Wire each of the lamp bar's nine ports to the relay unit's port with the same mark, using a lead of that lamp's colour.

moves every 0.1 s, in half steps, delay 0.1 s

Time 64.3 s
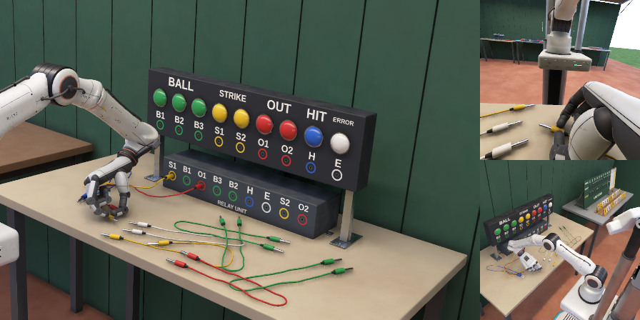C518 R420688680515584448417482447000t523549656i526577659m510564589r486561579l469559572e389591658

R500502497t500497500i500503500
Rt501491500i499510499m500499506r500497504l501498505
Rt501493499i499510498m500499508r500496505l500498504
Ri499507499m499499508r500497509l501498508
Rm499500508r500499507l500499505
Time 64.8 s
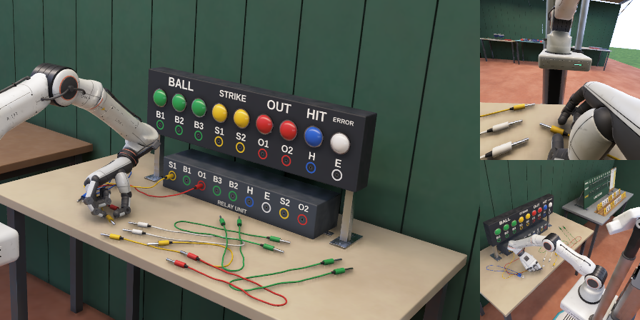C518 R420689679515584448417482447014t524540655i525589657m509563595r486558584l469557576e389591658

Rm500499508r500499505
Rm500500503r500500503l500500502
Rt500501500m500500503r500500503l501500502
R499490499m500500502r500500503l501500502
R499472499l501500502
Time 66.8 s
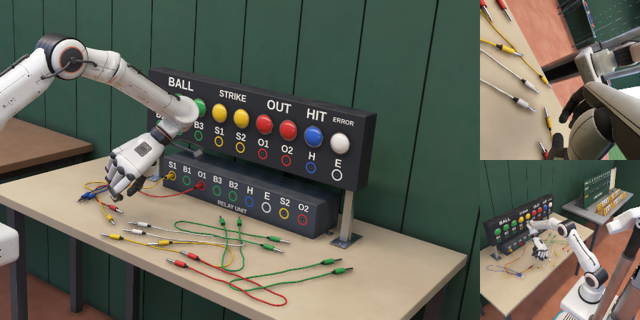C518 R430673685460587530450506414011t524543655i525590657m509562605r486557593l469555585e400568635

R531490499552480503500
R531490499552480500500
R533490501552480497500
R533490501552480492500
R533490501549482489500
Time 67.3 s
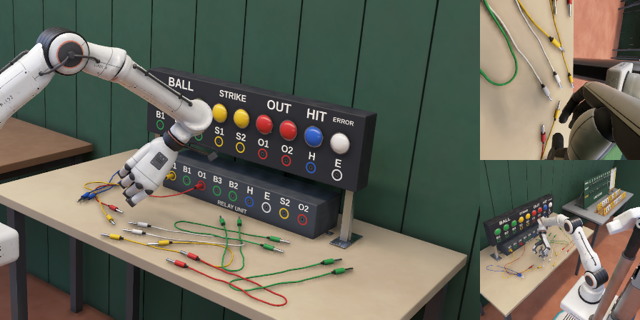C518 R439669687448562559467548419011t524543655i525590657m509562605r486557593l469555585e403563625

R535488501551482485500
R537492499550480482500
R535492501549482478500
R537492502547484473500
R538490500545484471500
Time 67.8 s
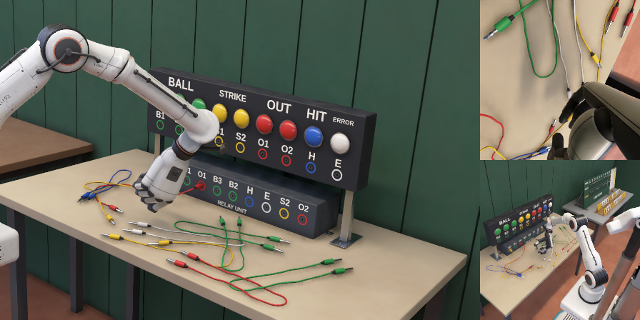C518 R448665688441537572490585448011t524543655i525590657m509562605r486557593l469555585e405560616

R540494499542486468500
R540494499540488464500
R541496500539488459500
R542498499536490457500
R544500500531492455500
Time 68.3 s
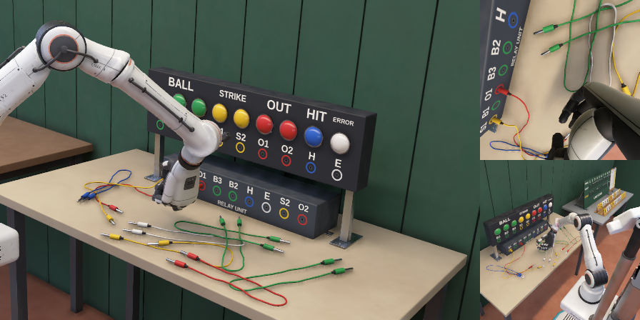C518 R459663689439526575525596487011t524543655i525590657m509562605r486557593l469555585e406558610

R544502500527494451500
R545506502524496448500
R548508502520498447500
R550510500513500446500
R550514500506502445500
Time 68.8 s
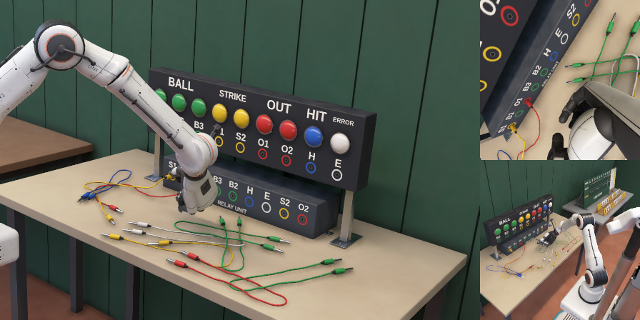C518 R473664689446533578566574514011t524543655i525590657m509562605r486557593l469555585e406557606

R551518499499504443500
R552524497491502442500
R549528497483502445500
R545532493476500450500
R539536491469496454500
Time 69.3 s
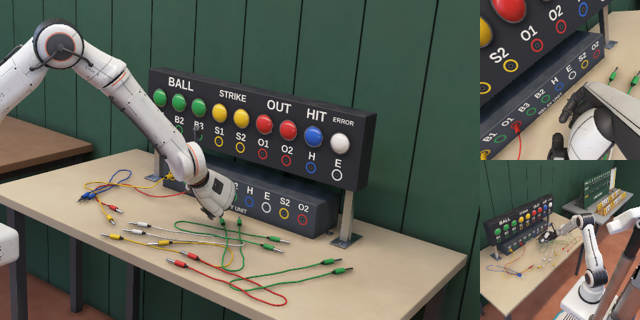C518 R489670688470558576594531513011t524543655i525590657m509562605r486557593l469555585e405557607

R534534491468494461500
R524528495470492471500
R517522494475492479500
R508516497483492486500
R504510498488496492500
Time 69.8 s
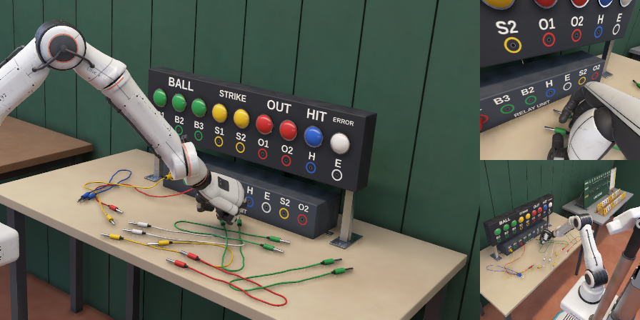C518 R499680684488583555599504516011t524543655i525590657m509562605r486557593l469555585e405558611

hold
R500500500499500499500
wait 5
R499500501
hold
hold
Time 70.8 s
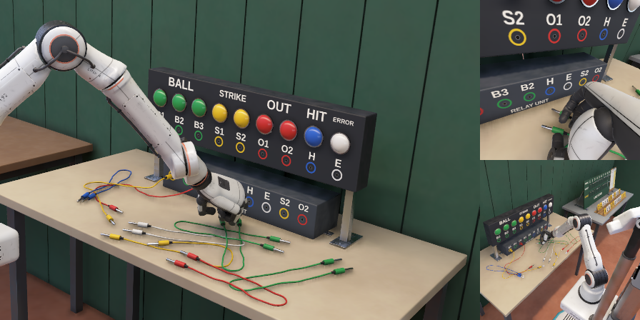C518 R500681684490586550598501518011t524543655i525590657m509562605r486557593l469555585e405558612

hold
R504512498501498499500
R510524498501496499500
R510528498501496499500
R508526500
R506520500
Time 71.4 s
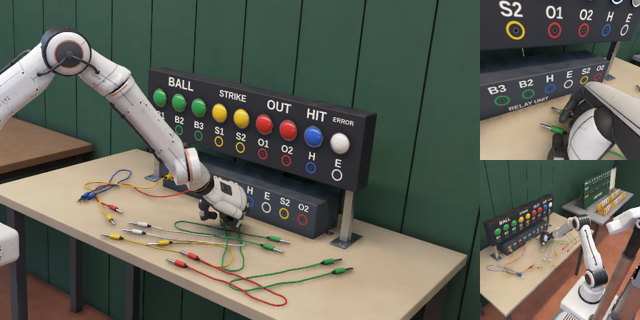C518 R501686684490586551598500520011t524543655i525590657m509562605r486557593l469555585e408562612

R500516500
R499514499i499500500
R496516499
hold
hold
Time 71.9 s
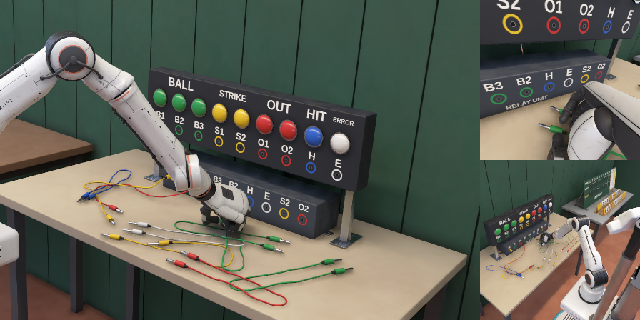C518 R503688684491585551598498520010t524544655i525588656m509562605r486557593l469555585e410564613

R484516496t500502500i500498500
R473516494i500499500
R469518492t501507498i501494498m500500497r500501498l501501497
R470514494t501512495i501490496m500499495r500500496l501501496
R472508495t501514494i502486494r500500496
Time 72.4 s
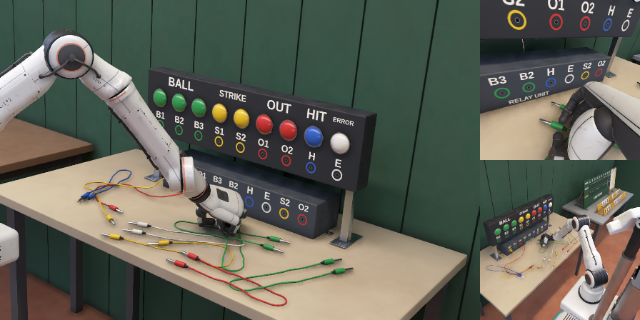C518 R499690683491586551598498520005t525547654i526586656m509562604r486557593l470555584e409563613

R474508495m500500495r500500496l501501496
R484506496t499494503i499505503m500500503r500500503l500500503
Rt498493504i499506504m500502505r500500503l500499503
Rt498492504i499506504m500501506
R496508499t498493504i499505504r500500502l500499502
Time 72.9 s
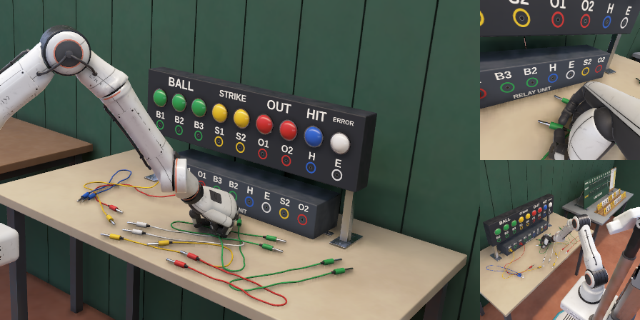C518 R495690683491585551598499520000t525551653i526584655m509561602r486557592l470556583e407561612

hold
Rt498494503l500500501
Ri499504502
Rt499504501i500496501
R496512502i500495500
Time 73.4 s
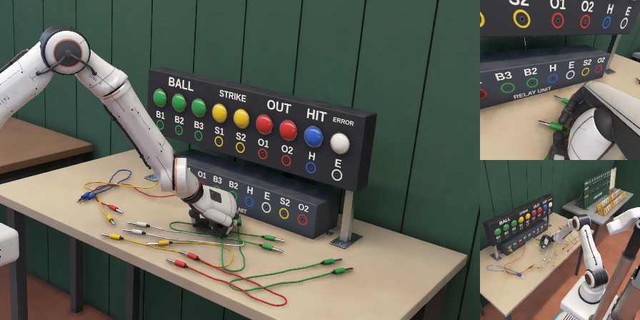C518 R495690682490585551598499520004t525548654i526585657m509562605r486557594l470555585e407561612

R496514502t499505500
Rt499499500i500499500
Rt500506497i501493497m500500499r499501499l501500499
Rt501513494i503486493m500500495r500500496l501501496
Rt502520490i504481489r500500496
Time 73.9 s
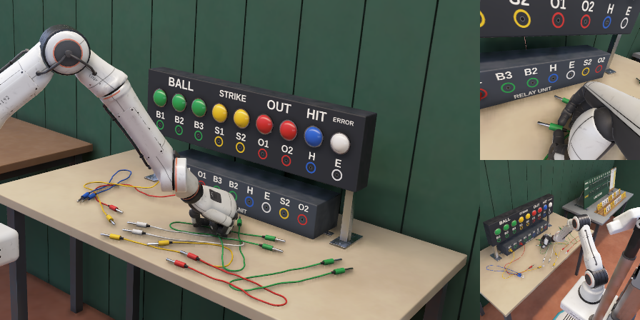C518 R495690683490585551598499520000t526551654i526580656m509562604r486557593l470555584e407561612

Rm500500495r500500496l501501496
R497506500m500500496r500500496l501501496
R497500500i503483491m500500496r500500496
R497488500m500500496r500501496l500501497
R499470501t501519491i501482490m500500496r500501496l500501497
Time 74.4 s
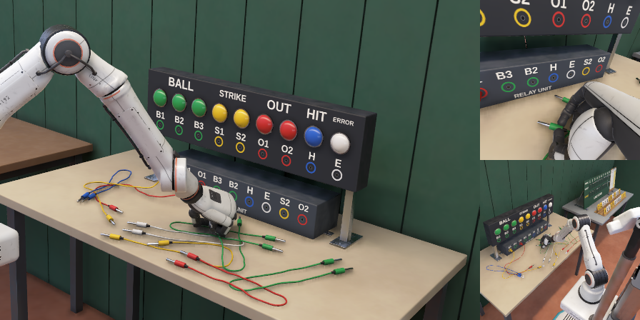C518 R495690683490586551598499520000t526552653i528579656m509562597r486557586l470557578e407561612

R500462500t502517492i495485492m500500496r499501496l500501497
R500468500t504512494i495491495m500500496r499501496l500501497
R500482500t504511495m500501496l500501497
R500492500t503509496i501492495r500502498
Rm500502498l500501499
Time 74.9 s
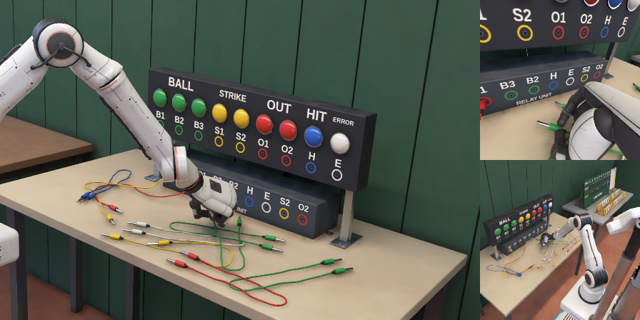C518 R494683683490586551598499520000t523552654i527579657m509562590r486558581l469559573e404557611

Rr500502499
Rr499502499
R497498503501502501500
R493492510507506507500
R489486517512512514500
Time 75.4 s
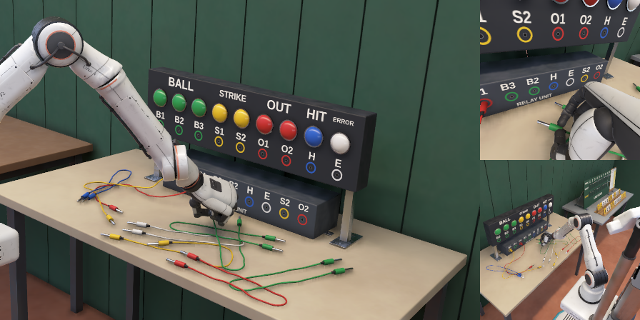C518 R494682683490585552598500519000t523552654i526579656m509564588r485561579l469560572e403556611

R485480524517518519500t502510496i502490495
R481472532522522526500t502512495i502488494m500500501
R475466537525526532500t503514493i503487492
R474464539526528536500t503516492i503485491
R471466539526526536500t503518491i503483490
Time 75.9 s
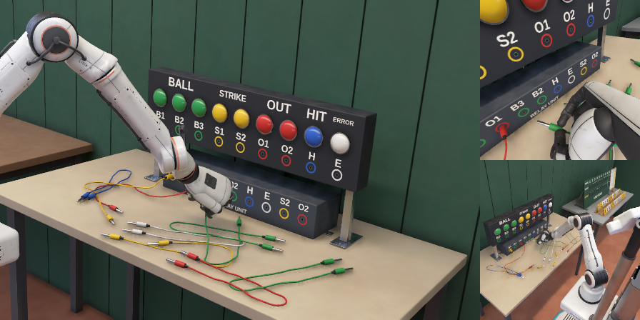C518 R489674693483569570597522501000t523552654i526579657m509564589r485561579l469560572e400554612

R470466540524524536500t503520490i504481488
R471468539519522535500
R470472538514520535500t505519490
R468474536511516532500
R468476536506514531500
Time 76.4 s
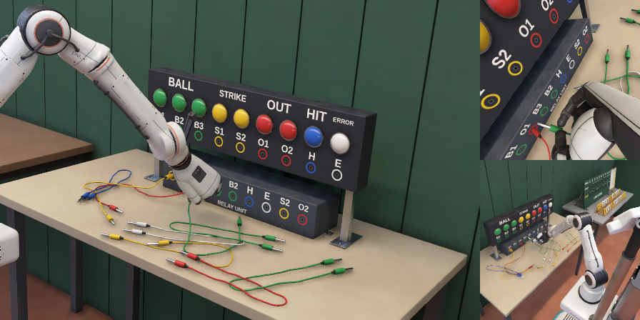C518 R480664705480549585583555488000t521551655i526580657m509564589r485561579l469560572e395551613

R468484536501510528500t505521488
R468488533495508526500
R465492533491506521500
R467496532485504516500
R465500531478502512500
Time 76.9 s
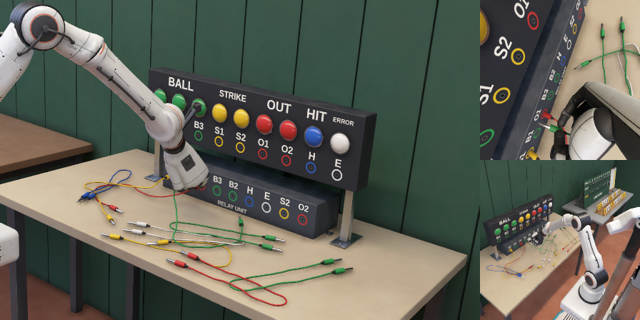C518 R471661714477547585566572479000t523551656i526579657m509564589r485561579l469560572e391549616

R467502526473500505500
R469504523470498499500
R474508519469500492500
R476508519467500488500
R478508518467500482500
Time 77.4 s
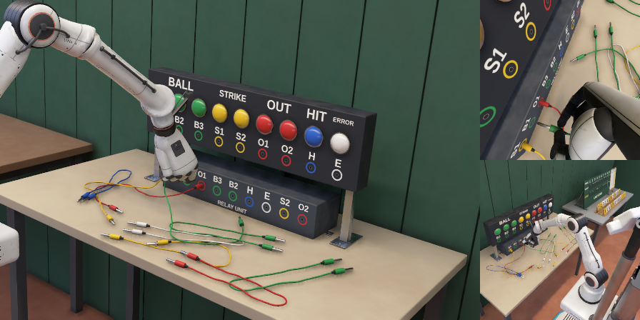C518 R463663719478567571566564459000t523551656i526579657m509564589r485561579l469560572e386549623

R479510516465502475500
R481512515467504471500
R482512513468504467500
R486510512472506463500
R489510512475506457500
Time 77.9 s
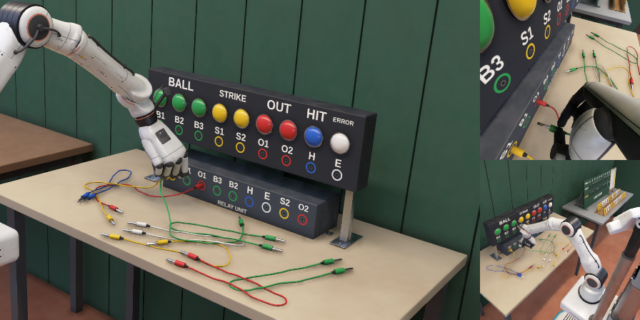C518 R459667722500588547576530442000t523551656i526579657m509564589r485561579l469560572e379551633

R496522513481504462500
R505548518491502480500
R512562520497502494500
R512556514
R507534507
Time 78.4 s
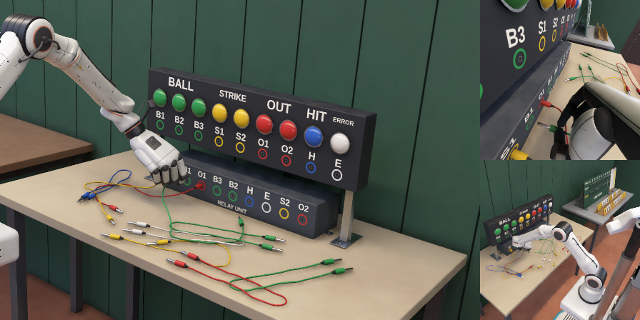C518 R462676726521591536578507438000t523551656i526579657m509564589r485561579l469560572e377560644

R503514503
Rt503521488i504482489m500500499
R499500499t502516491i503486492r500501499l500500499
Rt502512493i502490494m500500498r500501498
R500500497t502511494i502491495m500500499r500501499
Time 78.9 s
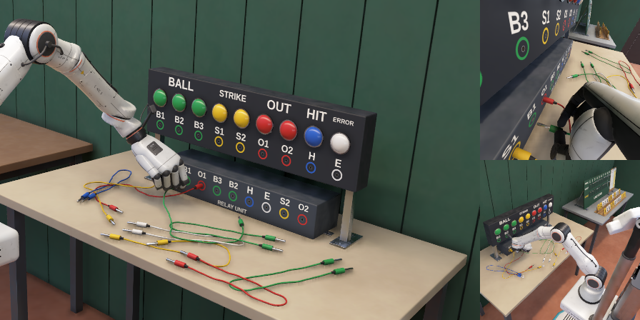C518 R462680727521591536578507438000t522551655i526580657m509564588r486562578l468560571e379563646

Rl501500500
R501500496m500500501r500500501l501500501
hold
hold
hold
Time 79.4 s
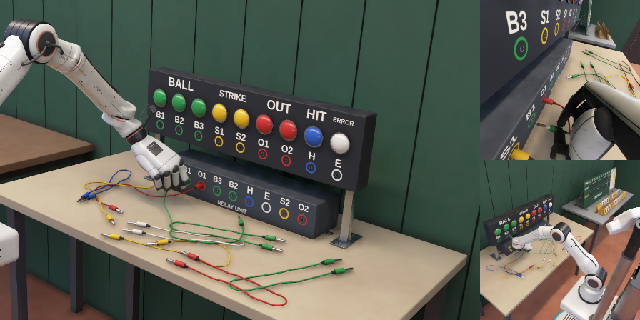C518 R462679727521591536578507438000t523551655i526580657m509564588r486562579l468560572e379563646

R500500503506510494500
R500502508510518490500
R502504510507514493500i502490495l501499500
R506502511i501491495
R507500507i501491495
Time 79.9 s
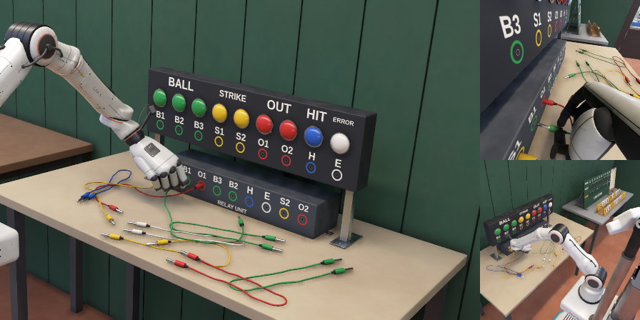C518 R463680729528588538572507431000t523551655i526580657m509564588r486561579l469559572e378565649

R506498506
R504498504t501510495
R503500503
R501498501
R501494501
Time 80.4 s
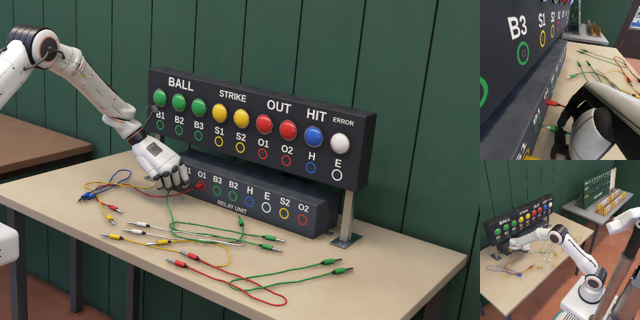C518 R465680730528588538572507431000t522551655i526580657m509564588r486561579l469559572e379566649

R501492501
R503492503
R503494503
R504496504
hold
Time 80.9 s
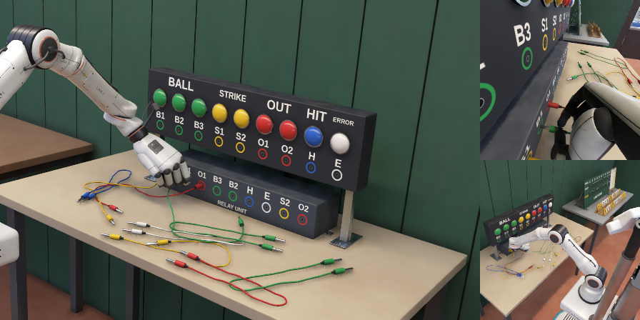C518 R465678731528588538572507431000t522551655i526580657m509564588r486561579l469559572e379566649

R500498500
Rt502512494i502489494
Rt502510495i502491495
R501500501t502511494i502489494
R506500506500496500500t503514492i503487492
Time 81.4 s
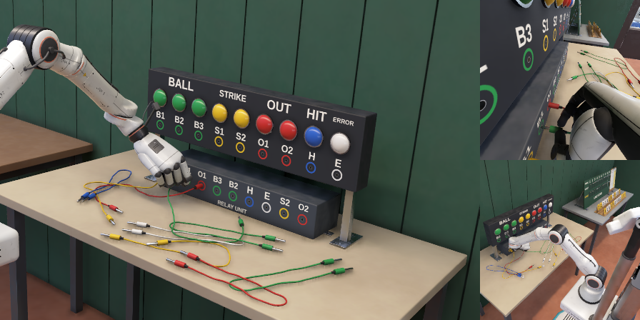C518 R466678731528588538572507431000t522551655i526580657m509564588r486561579l469559572e379567649

R510502510500494500500t503517491i503484491
R512502514500492500500t505519490i504482489
R512502517500492500500t505522488i504479487
R515500517t506524486i505477485
R515498517501496499500t507527485i506475483
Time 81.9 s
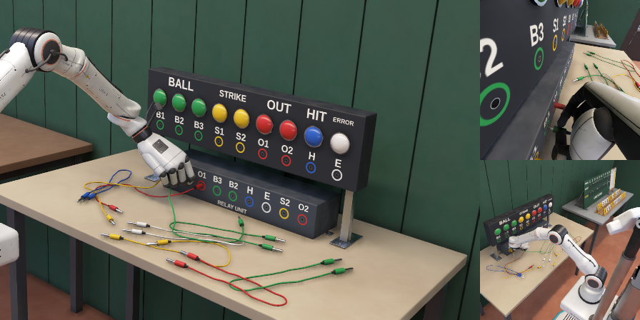C518 R468678734526588539576507435000t520552654i526580657m509564588r486561579l469559572e380568650

R513498515t507526485i505475483
R513496512t508525486
R513496512t509525486
R512496511
hold
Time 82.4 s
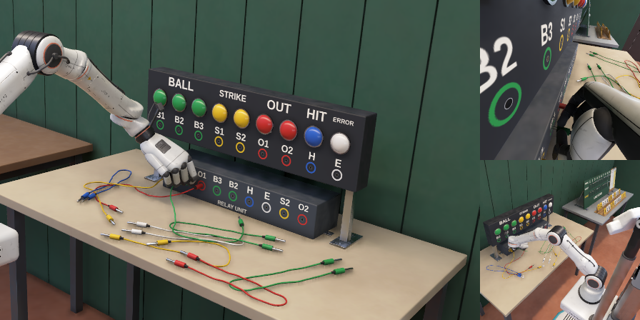C518 R469679737526588540577506436000t520553654i526579657m509564588r486561579l469559572e381570651

hold
hold
hold
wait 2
Rt505517492i504483490
R503498500t501504498i501496498
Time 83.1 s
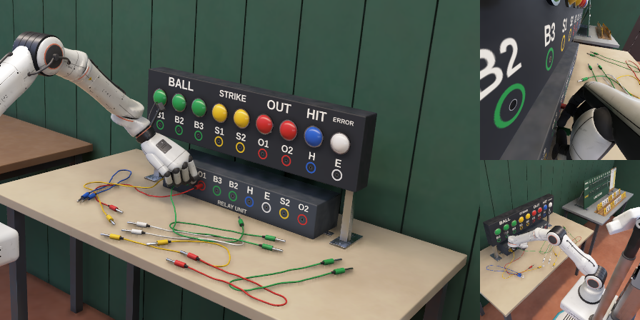C518 R470679737526588540577507436000t520552654i526579657m509564588r486561579l469559572e381571651

R501500499t500499500i500501500
R500500497t500498500i499502500
R498502493t500498500i499502500
R497504492t500498500i499503500
R490506485t501494500i499507500m500499504r500499502l500499502
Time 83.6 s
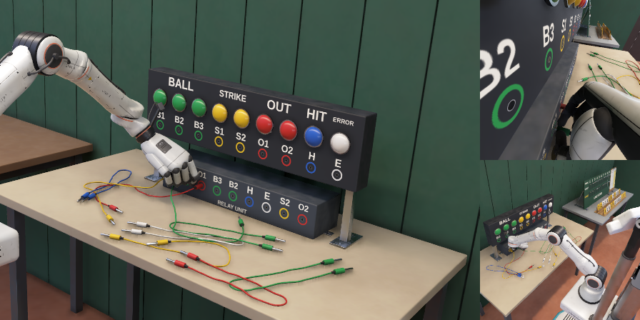C518 R470679737526588540577507437001t520550654i526581657m509564588r486561579l469559572e381570651

R485506478t503494500m500498510r500495505l501497507
R484506476t504495500i500503499m500497510r500499507l501498505
R487506479t502500500m499499510r500499505l502497505
R490502488t501502501m499500507r500502506l501499506
R496500496m500500503
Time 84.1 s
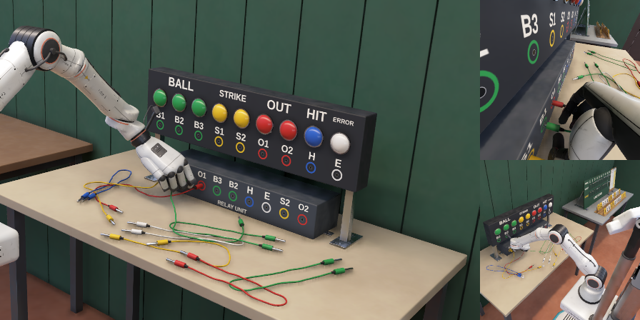C518 R467680732526588540577506437009t524544654i525587656m509561600r486559586l469556578e380567649

Rm500500503r500500503l500501504
Rr500499502l500500502
hold
Rr500499502
Rt500505499i500495500r500499502
R501500499r500499502
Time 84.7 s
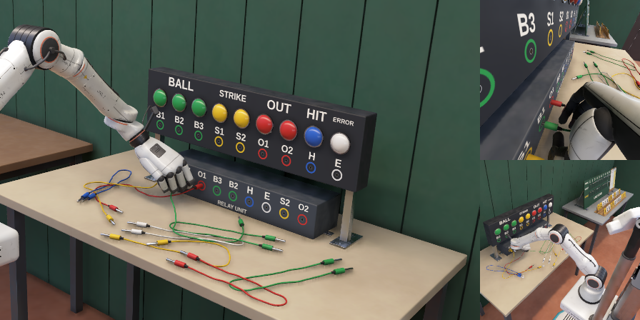C518 R466681732526588540577506437007t524546655i525587656m509561605r486558592l469555584e380566649

Rt500504500i500495500
R500500500t500503500i500495500
Rt501497500i501495500
Ri501495500
Ri501495500
